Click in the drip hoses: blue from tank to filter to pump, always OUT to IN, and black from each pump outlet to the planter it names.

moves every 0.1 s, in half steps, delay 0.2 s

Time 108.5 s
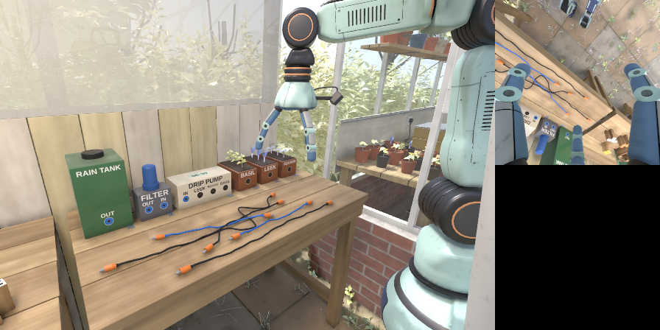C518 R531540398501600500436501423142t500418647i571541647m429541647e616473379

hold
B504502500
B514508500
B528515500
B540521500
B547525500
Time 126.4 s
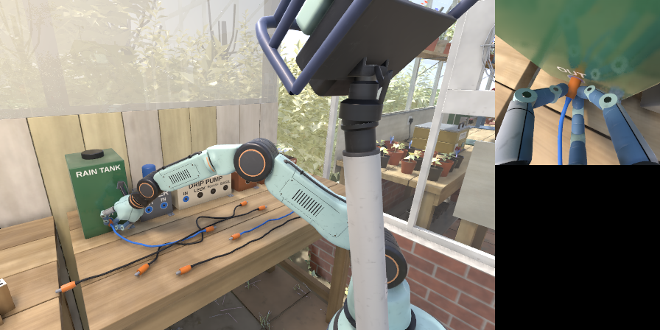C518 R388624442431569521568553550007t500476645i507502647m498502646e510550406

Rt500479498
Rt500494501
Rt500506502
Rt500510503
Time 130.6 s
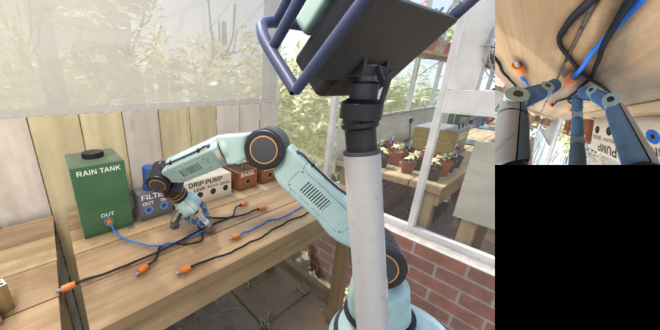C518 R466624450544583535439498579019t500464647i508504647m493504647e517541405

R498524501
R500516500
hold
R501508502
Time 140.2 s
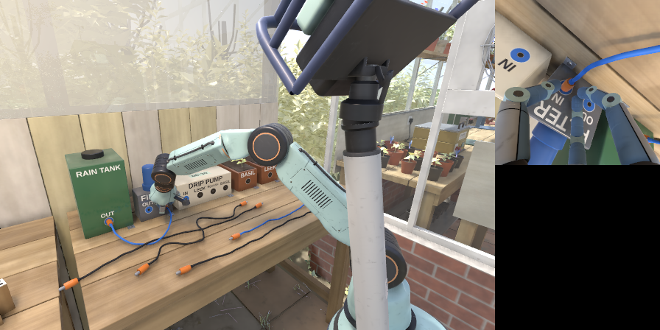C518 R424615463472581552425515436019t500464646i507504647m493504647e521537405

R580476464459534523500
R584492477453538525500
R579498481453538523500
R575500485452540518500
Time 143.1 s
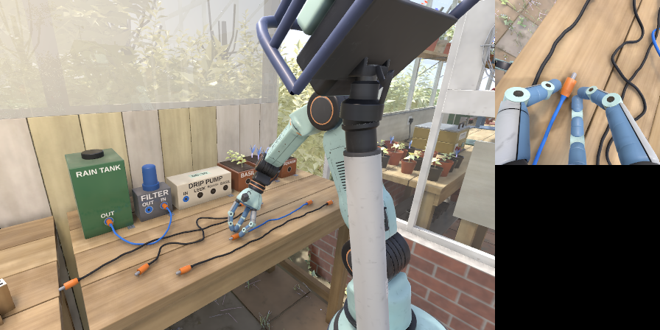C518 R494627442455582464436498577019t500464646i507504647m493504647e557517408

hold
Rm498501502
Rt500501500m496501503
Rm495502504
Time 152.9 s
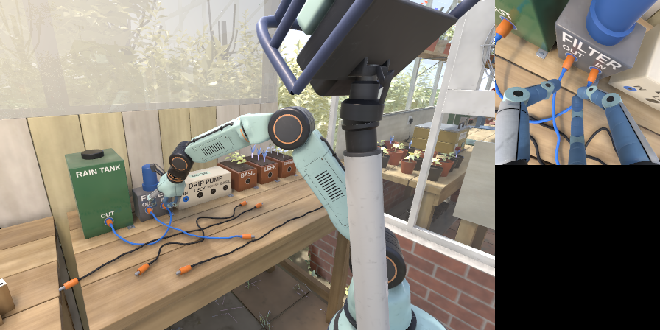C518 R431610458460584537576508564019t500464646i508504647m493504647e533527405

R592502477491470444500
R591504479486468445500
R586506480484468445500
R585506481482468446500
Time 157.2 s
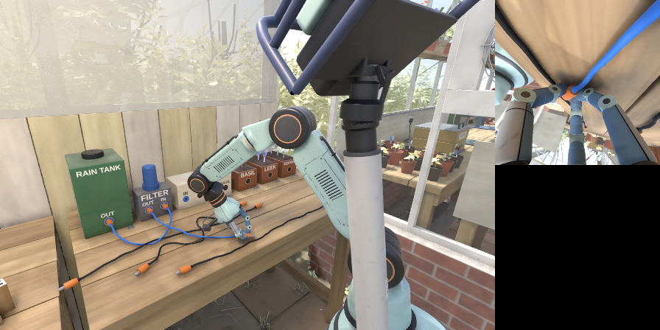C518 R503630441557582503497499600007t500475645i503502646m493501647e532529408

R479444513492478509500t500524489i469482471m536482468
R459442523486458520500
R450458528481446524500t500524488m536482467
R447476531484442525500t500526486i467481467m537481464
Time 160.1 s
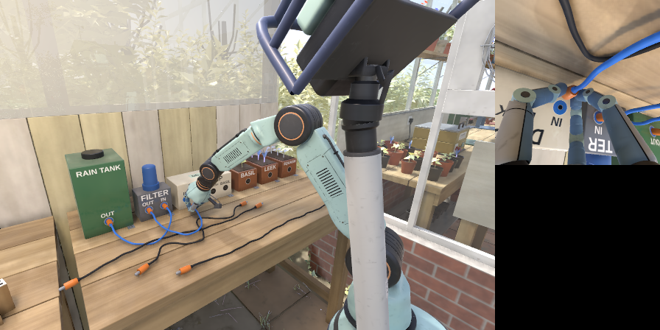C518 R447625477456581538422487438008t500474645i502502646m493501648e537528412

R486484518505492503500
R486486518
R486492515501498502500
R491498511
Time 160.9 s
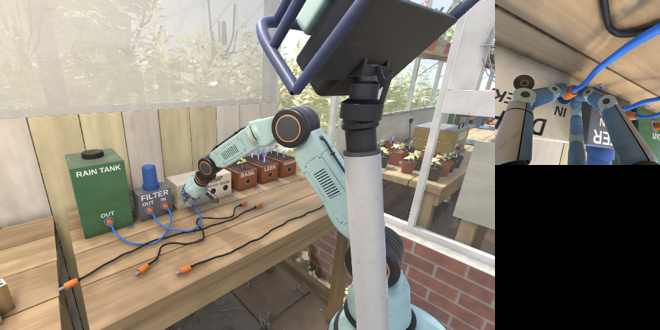C518 R442622483452579538426488433008t500475645i503502646m493501648e535529414

Rt500529484i465479462m540479458
Rt500532481i462478456m543478452
Rt500534480i461477454m543477450
R497500505
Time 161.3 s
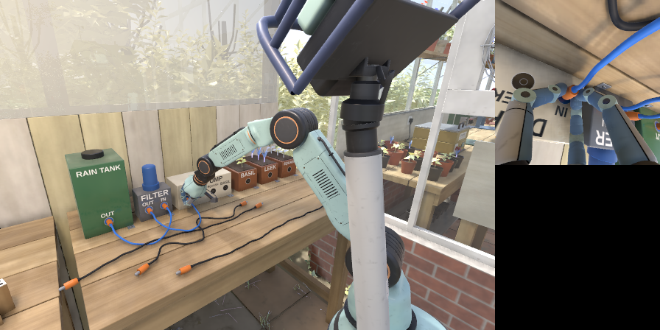C518 R441622484452579538426488433007t500475645i503502646m494501647e534531415

hold
R494500508502500499500
R489502512503500495500
R488502513508500491500
R486504515511500488500i461477453
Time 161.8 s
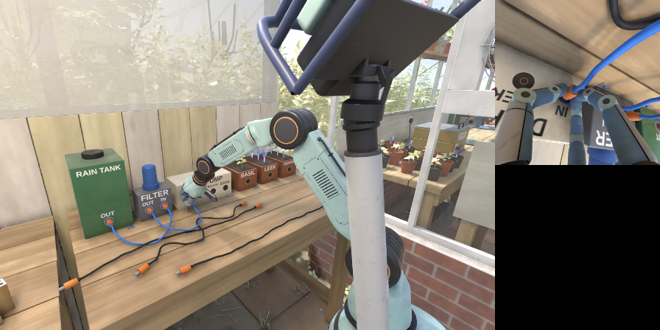C518 R441622484453579539426489434007t500475645i503502646m494501647e534531415

R483504515514500485500
R485506513515498481500
R486506512517498480500
R486506515518500481500
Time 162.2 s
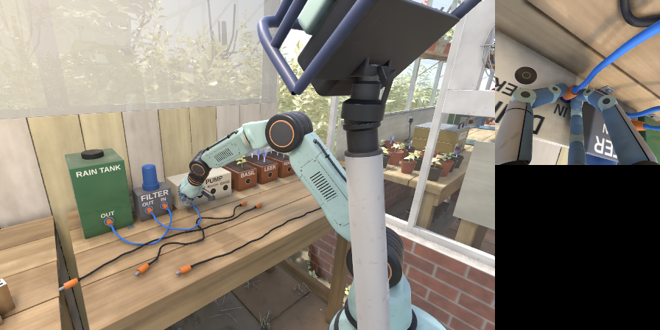C518 R440622485463581546426505433007t500475645i503502646m494501647e530534415

R488506513514500488500
R489504515
hold
hold
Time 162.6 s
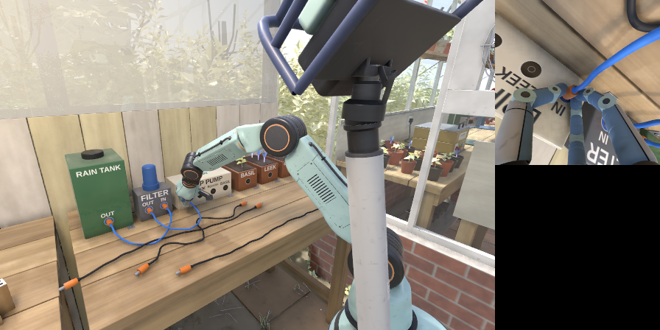C518 R440622485471580553426517435007t500475645i503502646m494501647e527535414

R494502508
R500502503
R503502497
R505500496500498500500
R505500496t500532482i463478458m542479454
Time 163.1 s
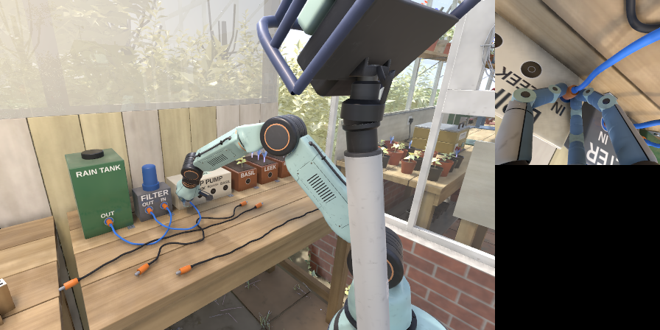C518 R440622485471579553426517435007t500475645i503502646m494501647e527535413

Rt500532481i463478456m543478452
Rt500534480i462477454m544478450
hold
Rt500516492i473484474m533484470
Rt500484500i505502501m500503499
Rt500478499
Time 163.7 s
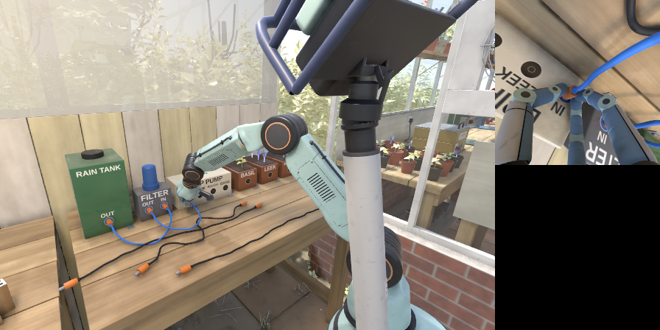C518 R440622484470579553427517434007t500475645i502502646m493501648e528534413

Rt500478498
Rt500494500
Rt500507502
Rt500511503
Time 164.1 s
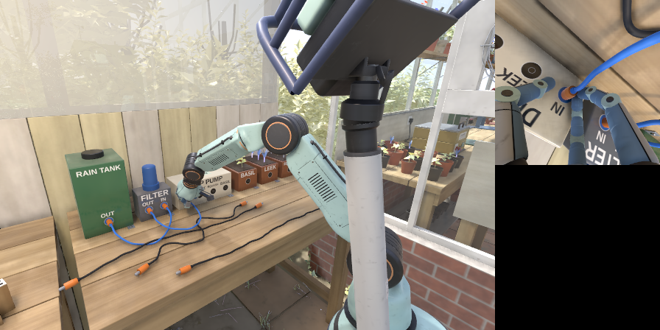C518 R441622484470579553427517434026t500453644i507504647m492504647e528534413

hold
hold
hold
hold
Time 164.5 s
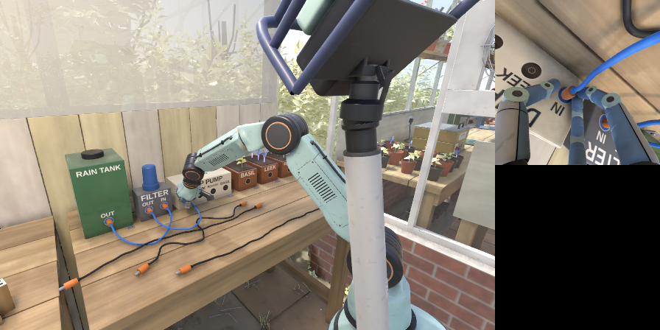C518 R441622484470579553427517434019t500464647i508504647m493504647e528534413

R501486489
R502470475
R515448460497506500500
R537438454493516501500
R568448475487532503500
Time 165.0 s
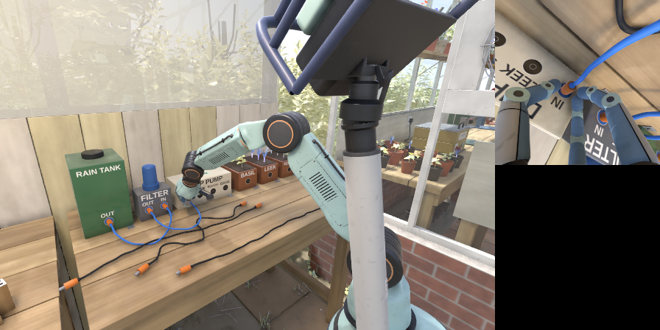C518 R441619481470579553427517434019t500464647i508504647m493504647e530532411

R593474503483548505500
R595492523481556503500
R589498528484560503500
R582502529489562502500
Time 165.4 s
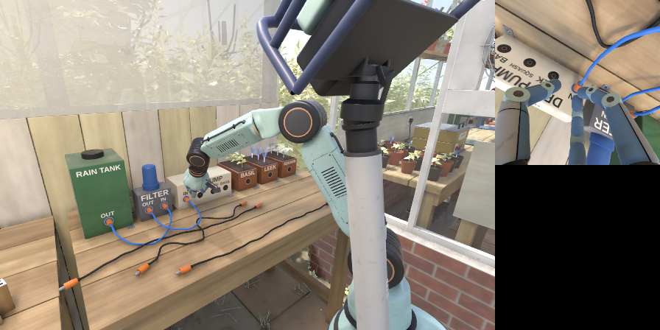C518 R455609476480583552413510451019t500464647i508504647m493504647e539524406

R578504528493560501500
R576504529496562501500
R576504529498562501500
R576504529503562500500
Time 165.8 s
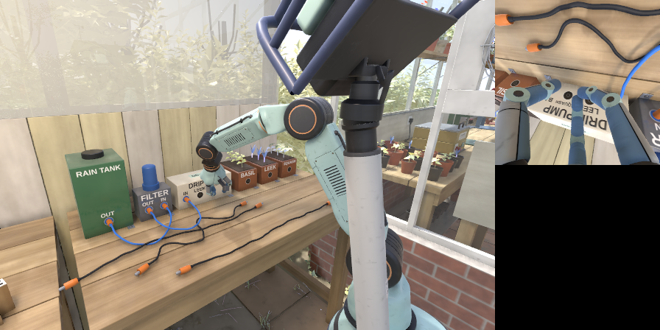C518 R473609482501587549400505493019t500464647i508504647m493504647e542523408

R577506530504560499500
R584508532507560499500
R589512531511558498500
R586526531514552498500
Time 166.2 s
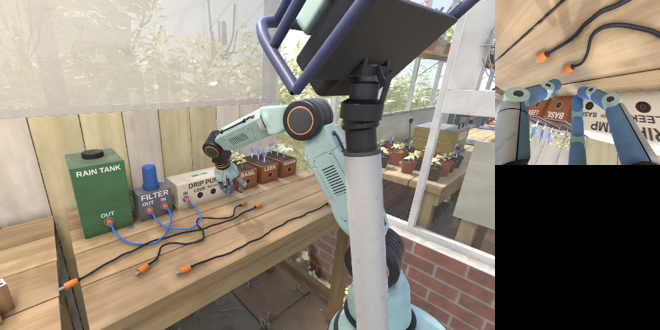C518 R491610489522587544408504539019t500464647i508504647m493504647e542524411

R575538527513542497500
R544546517509526498500
R514546507
R500536500
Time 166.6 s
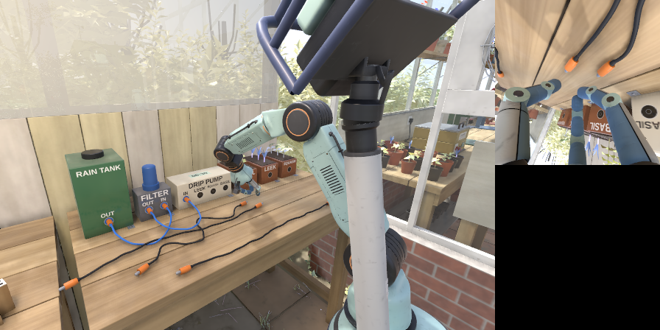C518 R510615496540583540430499571019t500464647i508504647m493504647e543526416

R500522500500500500500
hold
R500502500
hold
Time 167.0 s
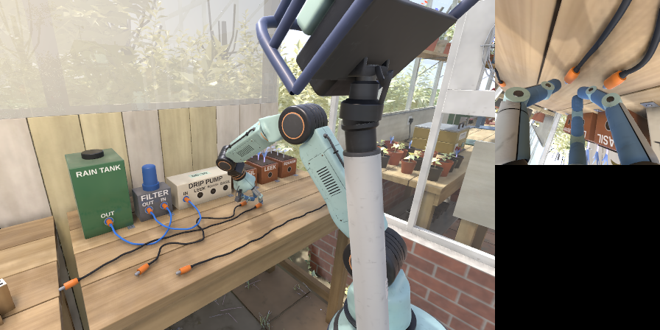C518 R512623496542582539433498574019t500464647i508504647m493504647e540528418

hold
R502514499505502493500
R503526497509504489500
R502530499506502492500
R502528499503500497500
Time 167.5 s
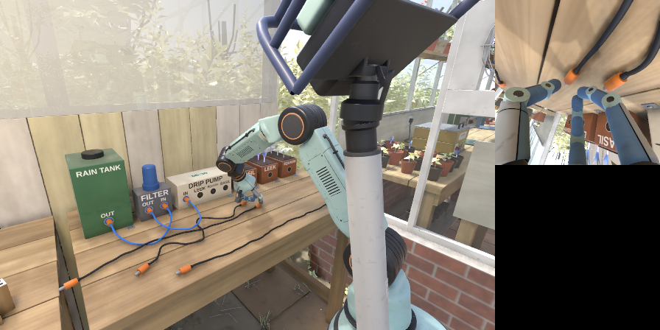C518 R512624496543581540433498575019t500464647i508504647m493504647e539529419

R502524499
R500516500
hold
Rt500501500i504501502
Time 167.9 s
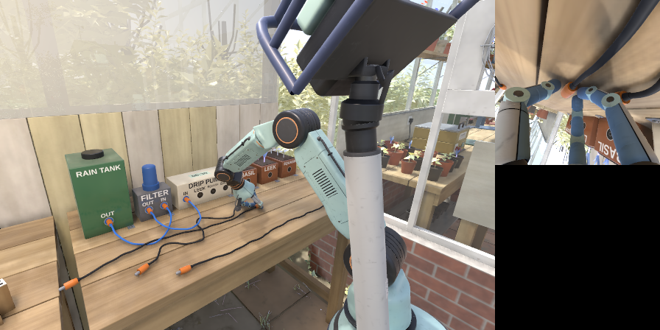C518 R513630496547578543434498575018t500464647i506504646m492504647e537532420

Ri506501503
Rt500502499i507502504
Rt500505500i499498501m505498499
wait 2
Rt500505500
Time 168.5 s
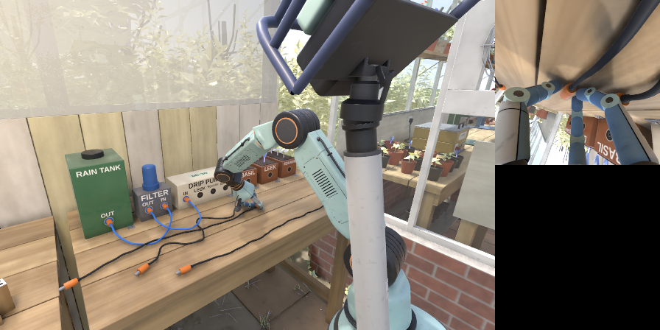C518 R512630496546578543434498575017t500466646i504503646m491504648e536532420

Rt500505500
Rt500505500
Rt500505500
Rt500506500
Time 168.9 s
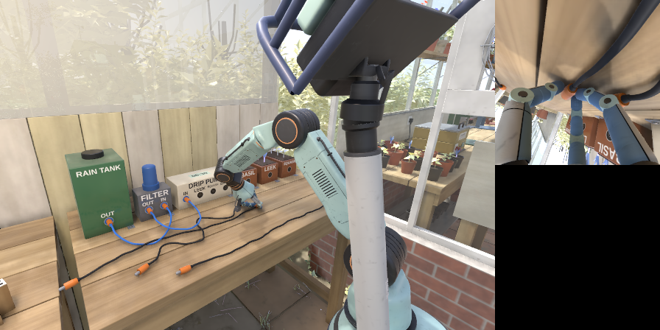C518 R512630496547578542434499575013t500470647i504503646m492503648e536532420

Rt500503499
Rt500515494i483490488m521489486
Rt500528485i469481470m536481467
Rt500537477i461477453m543477449
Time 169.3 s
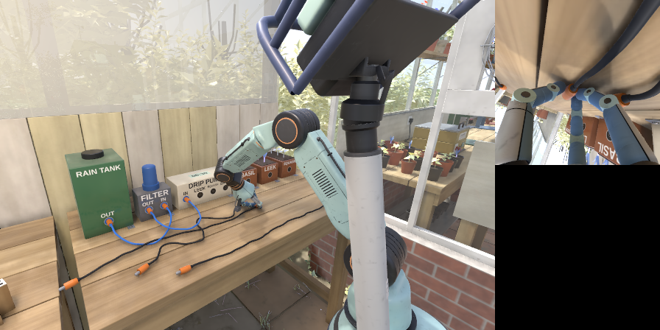C518 R513630496547578542434499575012t500472647i504503646m492503648e536532420

Rt500536478i462478454m543478451
R498502501t500535479
R498484501i463478455
R503462503
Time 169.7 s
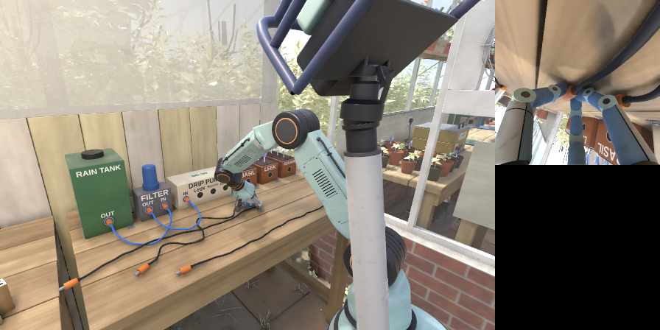C518 R513630496547577542434499575007t500475645i502502645m493501647e536532420

R520442514t500529484i466480463m539480460
R539436529t500524488i471482472m534483469
R559452546
R571476557
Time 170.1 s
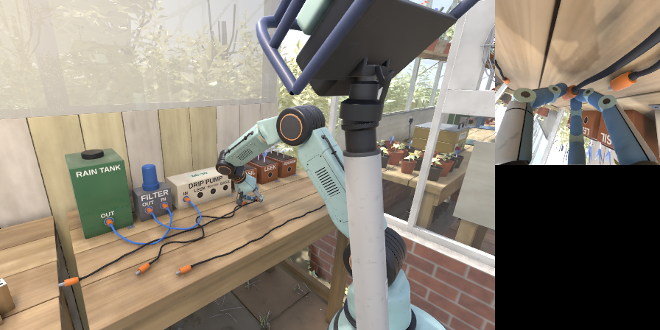C518 R515621498546578543434498575007t500475645i502502645m493501647e539529419

R577490563
R575496561t500526487i469481469m536482466
R575498561t500525488i471482471m535483468
R578500564502500499500
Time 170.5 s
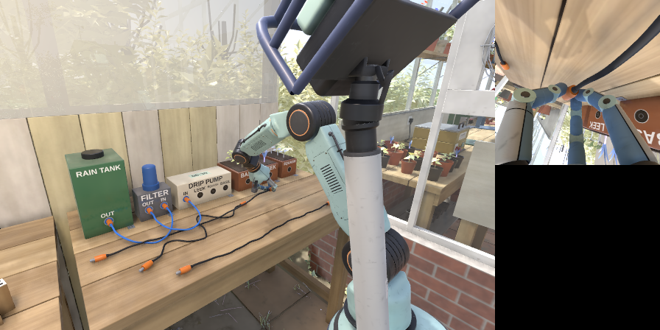C518 R533616512546578542434498575008t500475645i502502645m493501647e547527422

R575500567
R571498568500498500500t500528485i468481466m538481463
R568496568496486498500t500527487i469482469m536482466
R566494569490470498500t500526487i470482470m536482467
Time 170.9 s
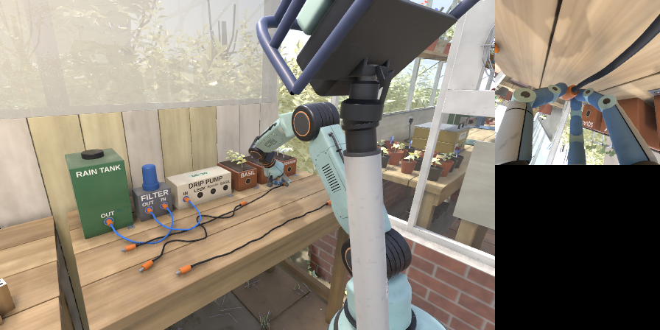C518 R549616527546578542434499575008t500475645i502502645m493501647e552529428

R560494562486458496500t500525488i471482472m534483469
R549496553485450498500
R539496548486446496500
R536496543488446495500
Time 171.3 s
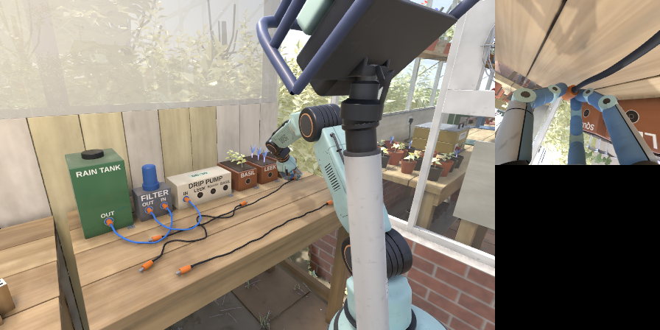C518 R560615540537581545418506557008t500475645i502502645m493501647e557530433

R532496539490448495500
R530496537493450495500
R527498537496450493500
R526498536499450493500
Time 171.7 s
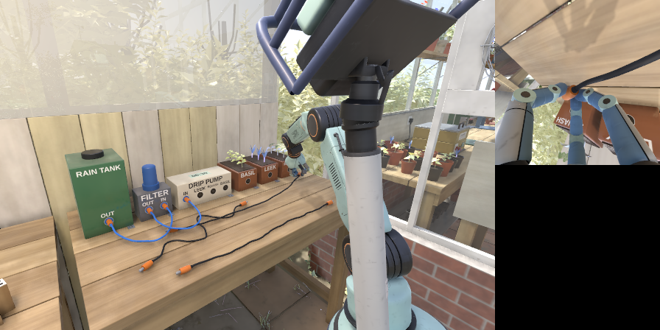C518 R568615550518585549402512516008t500475645i502502645m493501647e564531437

R526500536499452493500
R526502538500452494500
R526506544502450493500
R522510550506450492500t500527487i469481469m536482466
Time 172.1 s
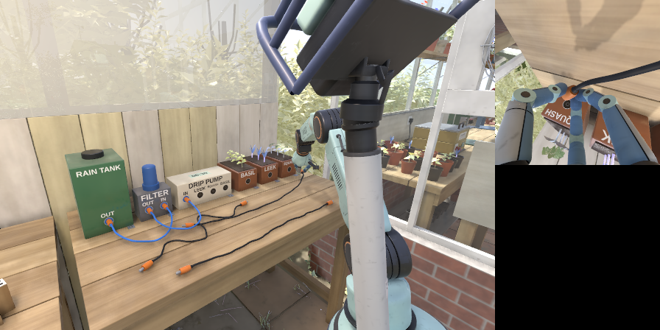C518 R573614557506585552403516484008t500475645i502502645m493501647e568533441

R512522556509446492500
R499534559511446491500t500530484i466480463m539480460
R487538549509462492500t500533481i464478458m542479454
R479534534505480496500t500534479i463478455m543478451
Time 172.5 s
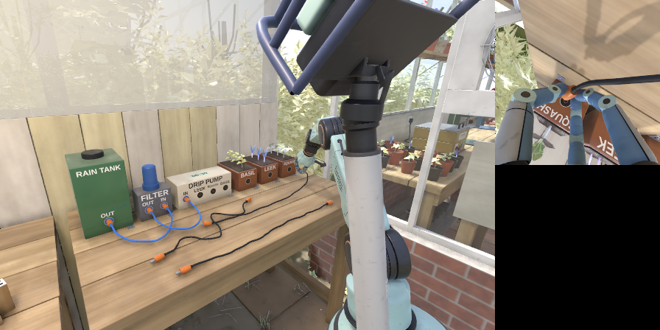C518 R576618569489583555416522450008t500475645i502502645m493501647e575540449

R482524522t500532481i464479458m541479455
R489516512503498500500t500527486i469481468m537482465
R495508504t500524489i471482472m535483469
hold
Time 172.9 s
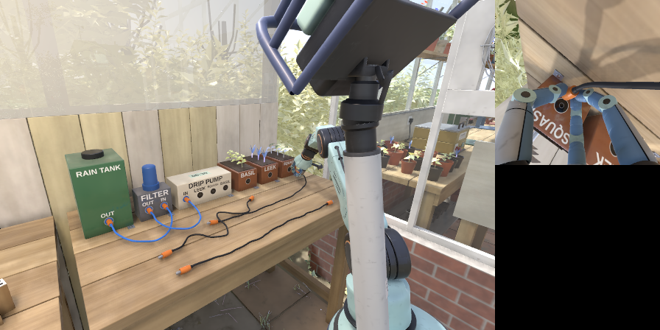C518 R572624576484582555425526440007t500475645i502502645m493501647e576550457

hold
R494494505501492502500
R488490508504486505500
R485490510505486503500
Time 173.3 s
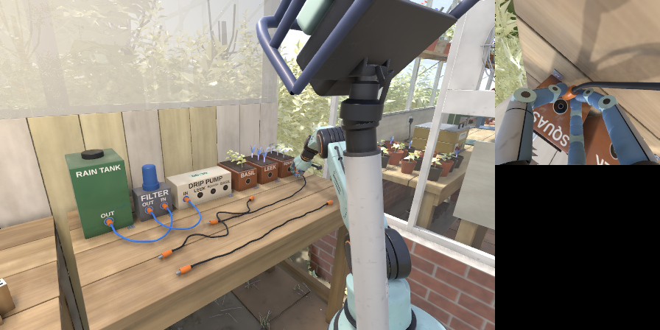C518 R572625576483581556425526439008t500475645i502502645m493501647e576550457

R484492512504492502500
R485496513501496502500
R489498512
R494500511
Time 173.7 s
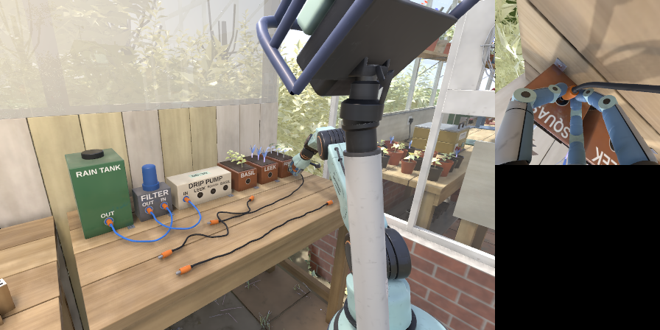C518 R568623579477579557430527434008t500475645i502502645m493501647e577553458

R492500509
R492500509
R492500512t500528485i468480466m538481463
Rt500531482i465479460m540479457
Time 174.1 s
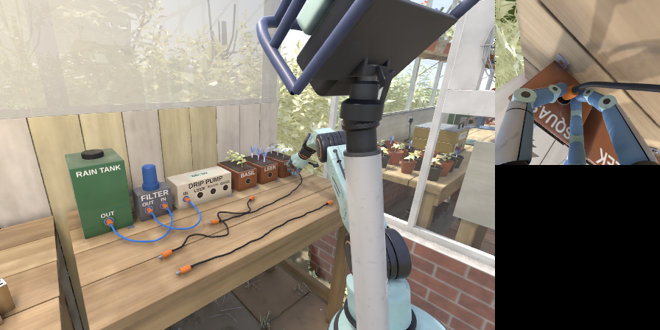C518 R567623580477579556430526434008t500475645i502502646m493502647e577555460

R494500508t500534480i463477455m542478451
hold
hold
R494502508503500497500
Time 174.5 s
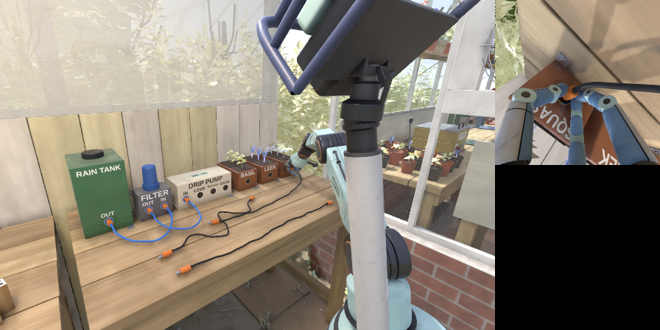C518 R566623581477579556430526434007t500476645i502503645m493502647e577556460

R489502512505500496500
R488502513508500491500
R486504515511500485500
R485504516514498482500t500533480
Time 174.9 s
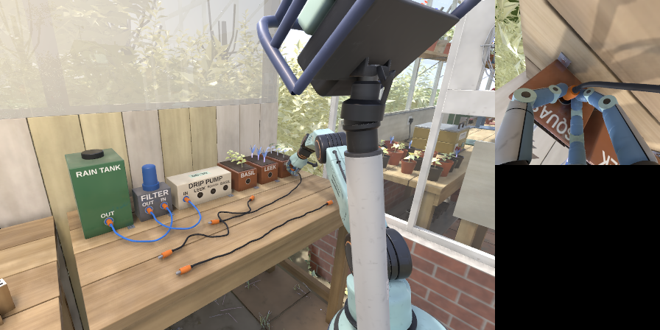C518 R566623582479579558430529435007t500476645i503503645m494502647e576556460

R485504516515498481500
R485506516517498480500
R488506513517500480500i462477454
R488504513512500487500
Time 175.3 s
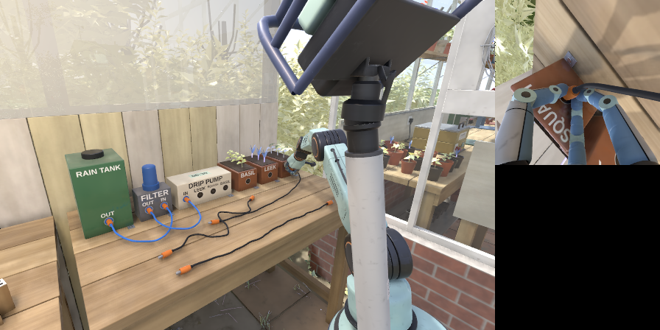C518 R565623583490574567436547439007t500477644i503503646m494503647e571552457

hold
hold
hold
hold
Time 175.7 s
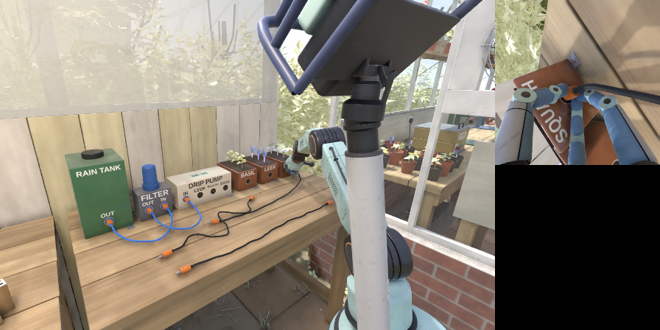C518 R565624583495571570438553442007t500477644i503503646m494503647e570551456

hold
R494502508
R498502501
R500502497
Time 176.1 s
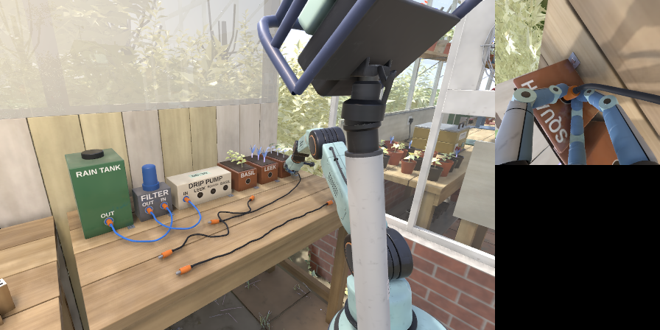C518 R565624583495571570438553442007t500476644i503503646m494502647e570551456

R502500496
R502500496i463477455
hold
hold
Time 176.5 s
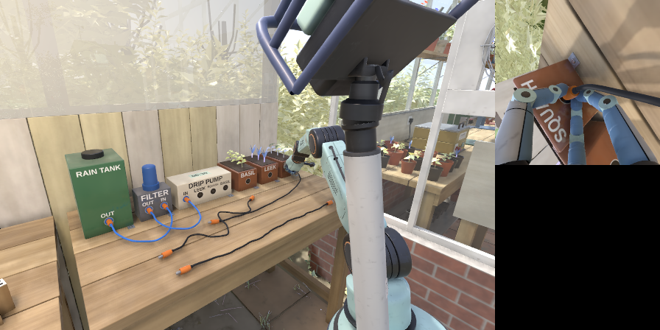C518 R565624582494571571439553442007t500476644i502503645m493502647e570549456

Rt500497498i491493493m514494490
R502500496t500481499i505501501m500502499
Rt500478498
Rt500482500
Rt500500502m501501500
